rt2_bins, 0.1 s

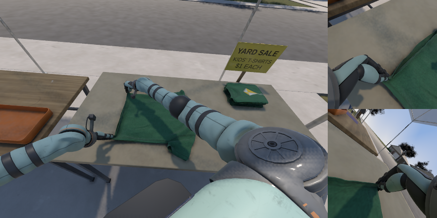R 742 -179 34, 32 12 -94, 88 33 35, 0, tips 12 41 103, 19 41 105, 3 39 105. L 471 8 36, -7 -77 -63, -59 -48 65, 0, tips 11 -36 104, 18 -39 104, 3 -42 107. Base. Head -32 45. Camera 118 -43 584, 53 -37 -77, -52 -85 6

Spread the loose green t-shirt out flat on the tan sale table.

0 128 129 128 128 128 128 255 128 128 128 128 128 128 128 128 128 128 128 128 128 128 128 255 128 128 128 128 128 128 128 128 128 128 128 128 128 128
